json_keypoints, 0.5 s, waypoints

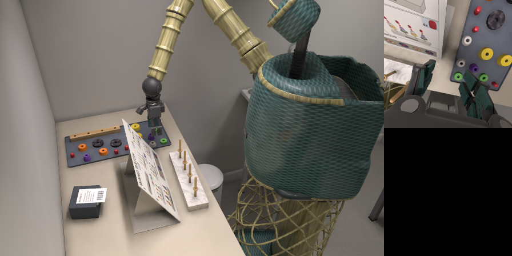R 586 -235 1036, 0 1 -100, 26 -97 -1, 65. Base. Camera 453 1080 2058, -3 -79 -61, -100 3 1
{"arm": {"points": [585.7, -235.9, 1155.8, 574.5, -194.2, 1036.1, 596.5, -275.8, 1035.5]}, "base": [0.0, 0.0, 0.000]}

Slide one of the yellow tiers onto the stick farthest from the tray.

{"arm": {"points": [690.9, -343.7, 1060.7, 680.4, -302.7, 940.7, 702.4, -384.4, 940.7]}, "base": [-0.1, 0.0, 0.000]}
